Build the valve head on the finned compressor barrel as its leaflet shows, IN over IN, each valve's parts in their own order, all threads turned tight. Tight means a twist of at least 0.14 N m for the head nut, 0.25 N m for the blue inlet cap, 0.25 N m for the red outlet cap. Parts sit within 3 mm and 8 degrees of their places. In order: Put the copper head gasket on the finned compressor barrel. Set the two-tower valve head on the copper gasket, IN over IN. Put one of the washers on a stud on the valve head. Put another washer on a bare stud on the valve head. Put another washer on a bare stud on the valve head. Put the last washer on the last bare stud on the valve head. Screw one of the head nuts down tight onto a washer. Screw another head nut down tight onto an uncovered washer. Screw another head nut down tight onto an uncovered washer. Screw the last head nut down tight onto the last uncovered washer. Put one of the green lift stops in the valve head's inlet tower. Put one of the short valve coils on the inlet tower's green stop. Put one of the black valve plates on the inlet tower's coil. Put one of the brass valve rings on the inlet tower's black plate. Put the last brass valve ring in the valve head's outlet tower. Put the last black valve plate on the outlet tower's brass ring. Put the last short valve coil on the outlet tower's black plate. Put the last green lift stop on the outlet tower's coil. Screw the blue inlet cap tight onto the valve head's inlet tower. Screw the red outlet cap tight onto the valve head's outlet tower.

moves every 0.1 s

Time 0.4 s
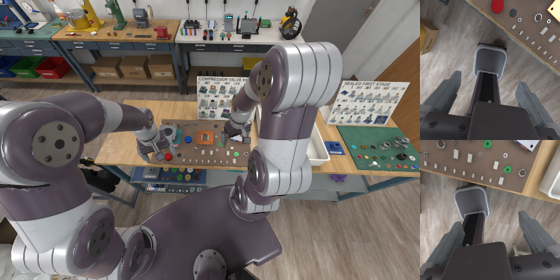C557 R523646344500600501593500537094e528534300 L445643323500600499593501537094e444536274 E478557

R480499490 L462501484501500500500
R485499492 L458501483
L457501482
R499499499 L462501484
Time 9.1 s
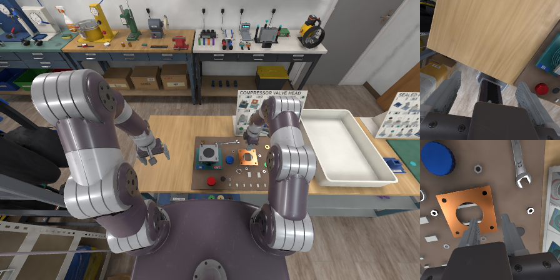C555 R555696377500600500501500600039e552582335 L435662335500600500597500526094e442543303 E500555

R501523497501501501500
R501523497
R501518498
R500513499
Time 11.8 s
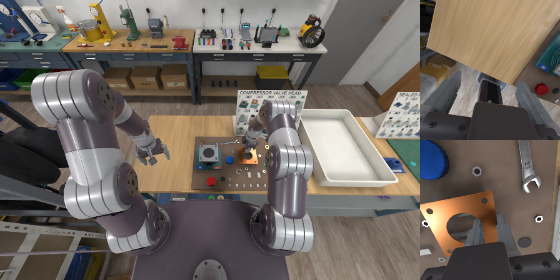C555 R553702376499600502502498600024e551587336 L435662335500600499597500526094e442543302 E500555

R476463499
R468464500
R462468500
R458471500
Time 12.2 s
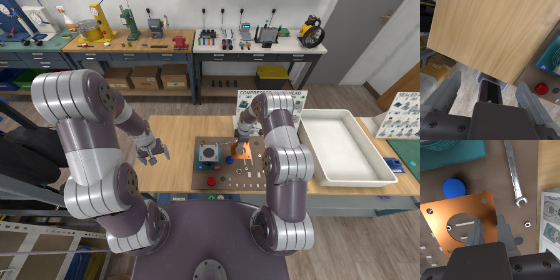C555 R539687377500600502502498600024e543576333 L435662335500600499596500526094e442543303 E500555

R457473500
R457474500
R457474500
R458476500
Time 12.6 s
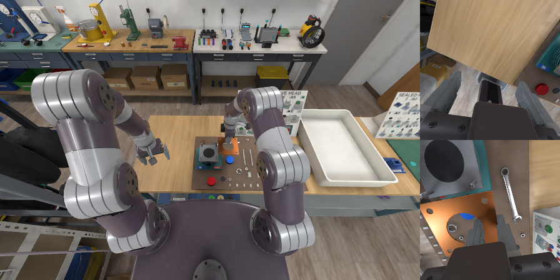C555 R520676377500600502502498600024e532570329 L435662335500600499597500526094e442543303 E500555

R460480500
R469489500
R479497500
R489499500
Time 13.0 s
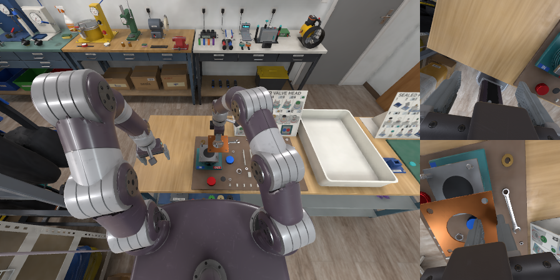C555 R508673378500600502502498600024e525569327 L435662335500600500597500526094e443543303 E500555

hold
hold
hold
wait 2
R502499498
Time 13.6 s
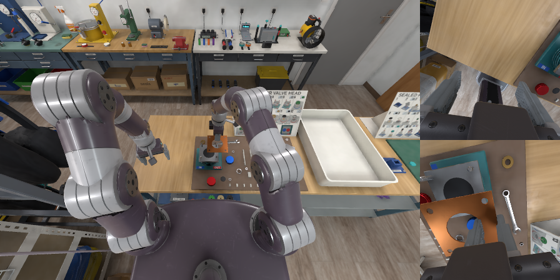C555 R507673377499600502502498600024e524569327 L435662335500600500597500526094e442543303 E500555

hold
hold
hold
R493503496
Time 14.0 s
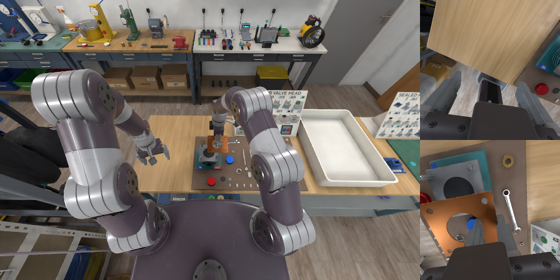C555 R507673377499600502502498600024e525569327 L435662335500600500597500526094e442543303 E500555

R485507494
R482508493499500500500
R481507493
R483507494
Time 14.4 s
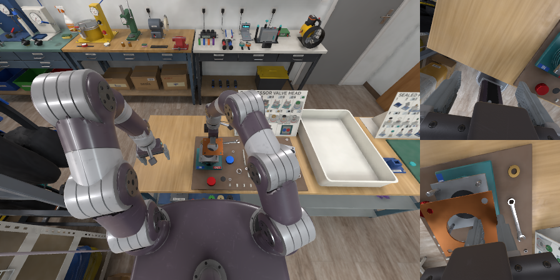C555 R501676375500600501502499600024e520572327 L435662335500600500597500526094e443543303 E500555

R486506494
R493503496
R498500498
hold
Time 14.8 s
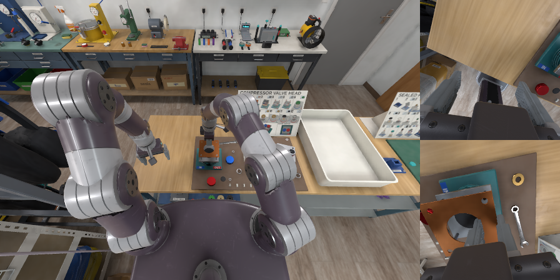C555 R496679374499600501502499600024e517573326 L435662335500600500597500526094e443543303 E500555

hold
R502501499
R502503499
R501503499
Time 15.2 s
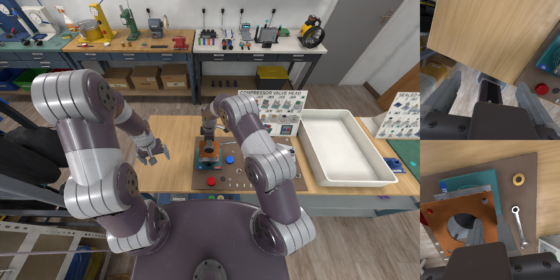C555 R496680374499600501502499600024e517574327 L435662335500600500597500526094e443543303 E500555

R501503499
R501503498
R501502499
R501501499
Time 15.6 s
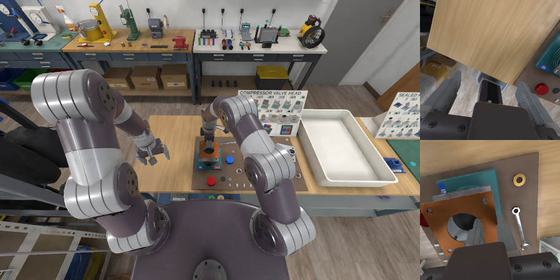C555 R496681374499600501502499600024e517575327 L435662335500600500597500526094e443543303 E500555

R501502499
hold
hold
hold
hold
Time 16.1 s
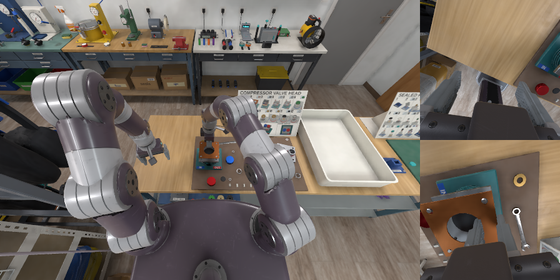C555 R496682374499600501502499600024e517576328 L435662335500600500597500526094e443543303 E500555

R501502499
R501506499
R501509499
R502509499
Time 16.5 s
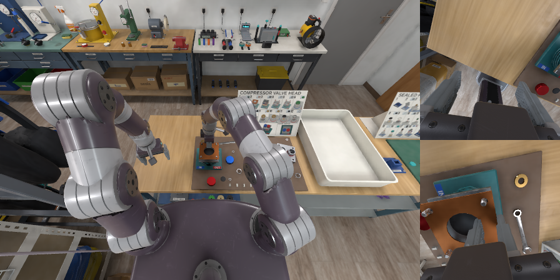C555 R496686374499600501502499600024e517578328 L435662335500600500597500526094e443543303 E500555

R502508499
R502507499
R501505499
R501503499
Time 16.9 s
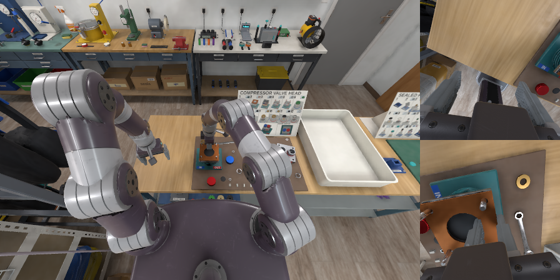C555 R496689374499600501502499600024e516580329 L435662335500600500597500526094e443543303 E500555

hold
R501500499501500500500
hold
hold
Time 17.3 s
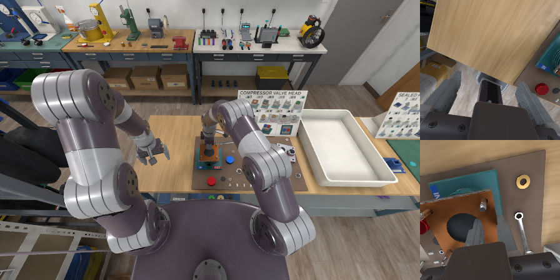C555 R496689374499600502502498600024e516581329 L435662336500600500597500526094e443543303 E500555

R502499499500500500515
hold
hold
hold
R500498499
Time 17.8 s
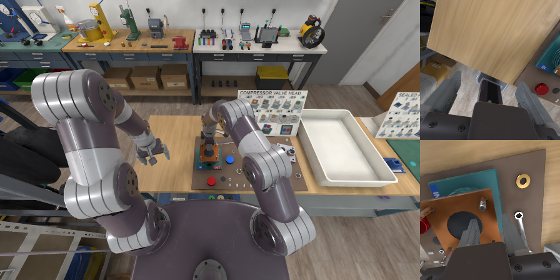C555 R496689374499600502502498600039e516581329 L435662335500600500597500526094e443543303 E500555

R500494499
R501486499
R501474499
R501467498
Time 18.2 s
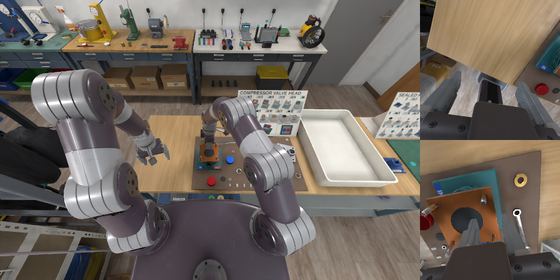C555 R496683374499600502502498600039e517576327 L435662335500600499597500526094e443543303 E500555

R501477498
R500491499
hold
hold
